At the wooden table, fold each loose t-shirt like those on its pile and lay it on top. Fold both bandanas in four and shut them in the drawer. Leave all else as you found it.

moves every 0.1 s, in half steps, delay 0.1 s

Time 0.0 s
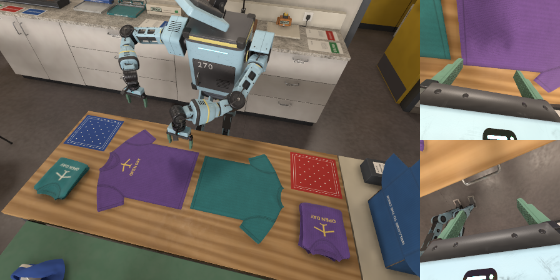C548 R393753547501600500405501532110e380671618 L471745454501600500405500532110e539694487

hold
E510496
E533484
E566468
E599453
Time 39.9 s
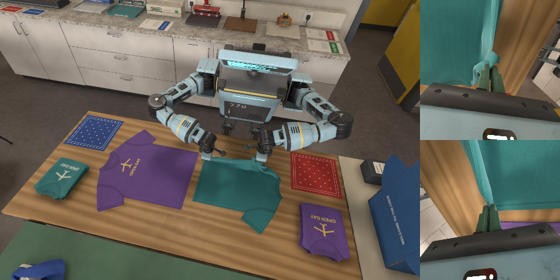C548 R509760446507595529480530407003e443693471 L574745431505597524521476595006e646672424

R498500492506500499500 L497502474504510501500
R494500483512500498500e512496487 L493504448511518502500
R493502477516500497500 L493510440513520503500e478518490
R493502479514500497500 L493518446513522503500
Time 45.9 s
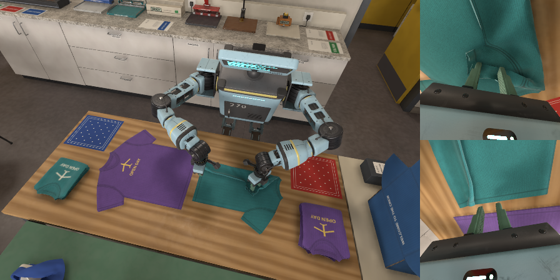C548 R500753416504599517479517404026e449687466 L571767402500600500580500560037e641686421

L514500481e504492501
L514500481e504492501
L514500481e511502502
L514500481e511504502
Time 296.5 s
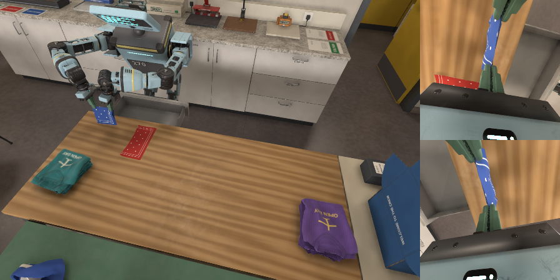C548 R342733517516599496479499402003e282680577 L366733512485599503520500598003e448690529

R526500554e487488515 L528500553
R525500552 L527502551
R523502550 L525504550
R523506548 L523506548
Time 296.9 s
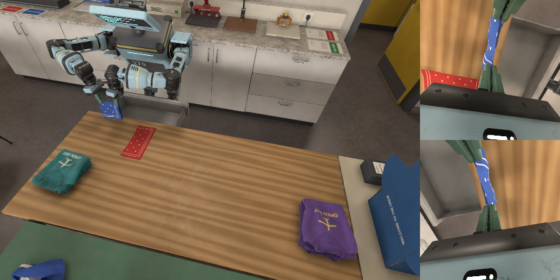C548 R347733528516599496479499402003e280678580 L371733523484599503521500598003e456691528

R520510545 L522510544
R517512541 L519512541
R516516537 L517516539
R516518536 L516518536
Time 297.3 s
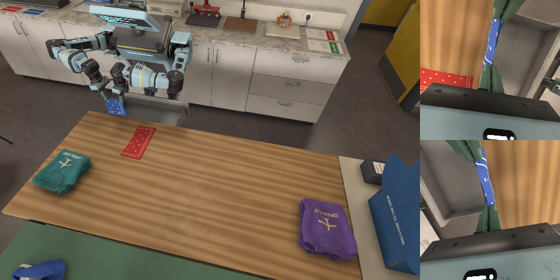C548 R352736538516599496479499402003e278679581 L375736533484599503521500598003e460694528

R513518534 L515518532
R511516530e498498502 L513516530e510502500
R510514527 L510514529
R509512523 L509512523
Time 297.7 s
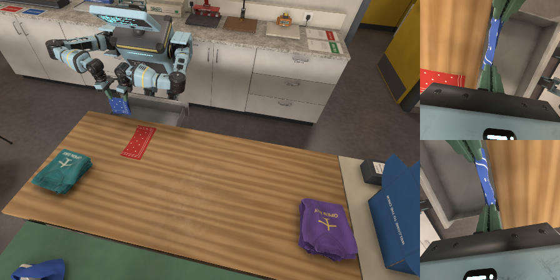C548 R354739545516599496479500402003e277680582 L378739540485599503521500598003e462695528

R505508513 L507508513
hold
hold
R498500500 L500500500
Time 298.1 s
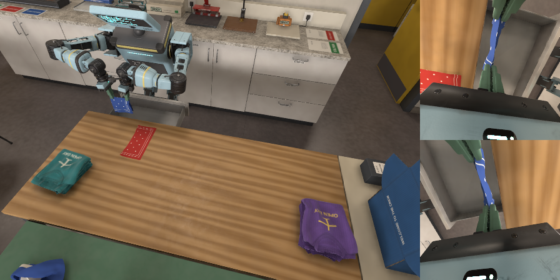C548 R355740546516599497479500402003e277680582 L379740541485599504521500598003e463696528

hold
hold
hold
hold
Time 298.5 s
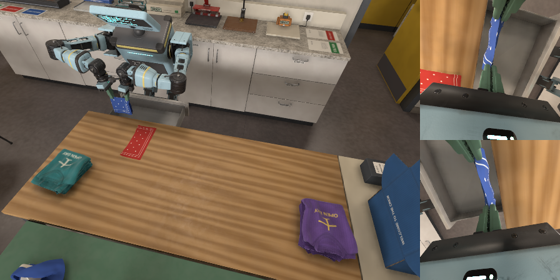C548 R355740546516599497479500402003e277680582 L379740541485599504521500598003e463696528

R500500500
hold
hold
hold
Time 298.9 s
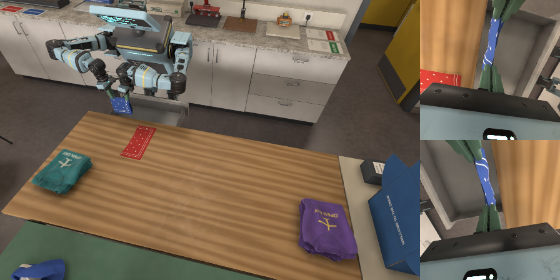C548 R355740546516599497479500402003e277680582 L379740541485599504521500598003e463696528

hold
hold
hold
hold
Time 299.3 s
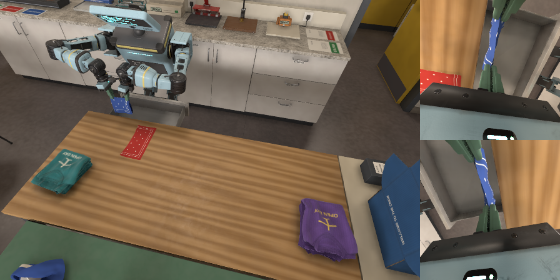C548 R355740546516599497479500402003e277680582 L379740541485599504521500598003e463696528

hold
hold
R500508498 L500508500498500500500
R500518498 L500516498
R500522498498500500500 L500522498
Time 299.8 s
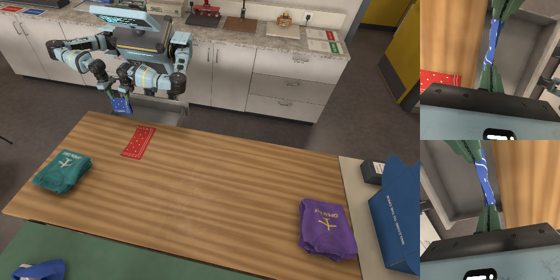C548 R355742546516599497479500402003e277681582 L379742541484599503521500598003e463697528

R500524498 L500524498498500500500
R498526498498500500500 L500526498
R498528498 L502528498498500500500
R500528498498500502500 L501528496
